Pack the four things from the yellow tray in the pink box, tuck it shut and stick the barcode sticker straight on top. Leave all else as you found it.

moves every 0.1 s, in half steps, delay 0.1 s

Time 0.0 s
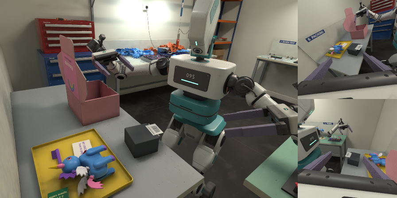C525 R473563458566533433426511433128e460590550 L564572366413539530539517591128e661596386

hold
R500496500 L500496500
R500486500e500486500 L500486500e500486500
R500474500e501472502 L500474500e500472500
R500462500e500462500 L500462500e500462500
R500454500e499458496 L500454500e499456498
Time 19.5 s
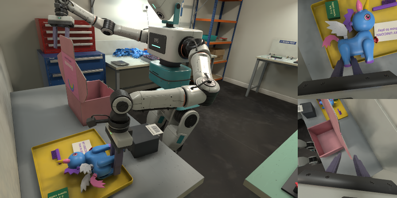C525 R379548512501593463400500498050e435519572 L478626366492600496453500588026e554556394

L525430522504510501500
L538418537509514502500
L547416551511516503500
L549422558512516505500
L547430567512516505500
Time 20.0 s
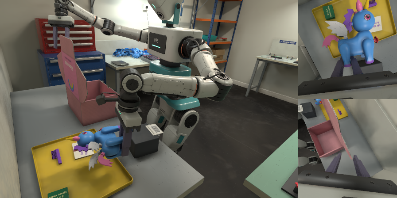C525 R379548511501593463400500498050e435519572 L484609373492600500461497592026e564549392

L543434575511516507500
L533438582511516509500
L525442589511514509500
L514450596509512510500
L501456600509512510500
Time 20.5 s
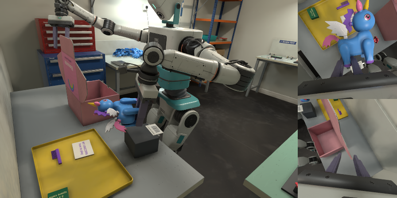C525 R379548512501593463400500498050e435519572 L496589395485598511477486596026e579539392

L489464602507510508500
L474470602504508507500
L463480599502508506500
L454486595502508506500
L446492591499506502500e397528498
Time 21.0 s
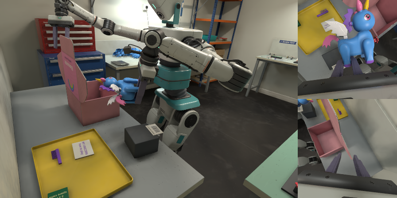C525 R379548512501593463400500498050e435519572 L492580423480597516487481597026e573541391

L441498587496504501500
L433502581496504501500
L429506578496502499500e382506525
L426508574493502498500e388488530
L425512569493502498500e393470539
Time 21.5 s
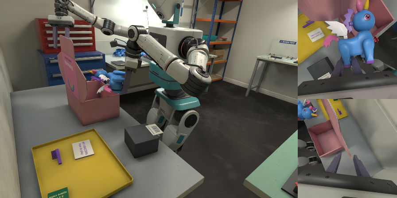C525 R378548511501593463400500498050e435519572 L475580446481597513491485598026e540547394

L422514565493502496500e397472548
L420516562493502496500e402470557
L420520560490502495500e410470563
L422520553490502495500e418476569
L438516537493502496500
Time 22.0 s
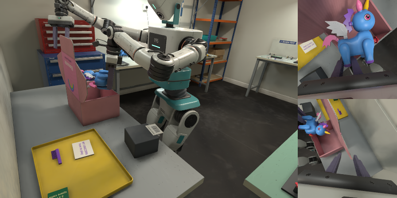C525 R379548511501593463400500498050e435519572 L454585464488599504492495600026e511539409

L459512523495502497500
L478508511
L489504505
hold
hold
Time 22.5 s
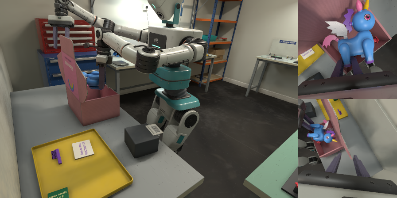C525 R379548512501593463400500498050e435519572 L444588471491600499493500600026e501537420

hold
L501516498500502500500
L501536498500504500500
L501554498
L499562498
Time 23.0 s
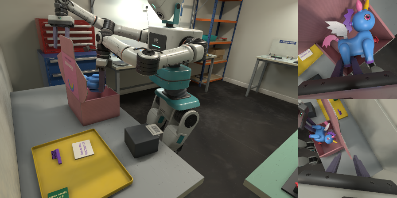C525 R379548512501593463400500498050e435519572 L444594471491600499495500600026e502539419

L500570500
L500570500
L500570500
L500568500
L500560500
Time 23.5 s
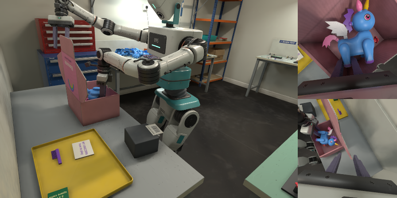C525 R379548512501593463400500498050e435519572 L444611470491600499495500600026e504549419

L500546500
L499534502
L501526502
L500520500
L499514498
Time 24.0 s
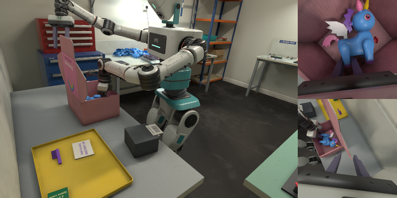C525 R379548512501593463400500498050e435519572 L444624471491600499495500600026e505555420

L500506500
hold
L500500500
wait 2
L500500500502500499500
L500500500502500499511
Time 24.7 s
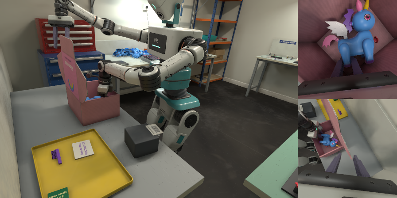C525 R379548512501593463400500498050e435519572 L444626470491600499495500600026e505556420

hold
hold
hold
hold
hold
hold
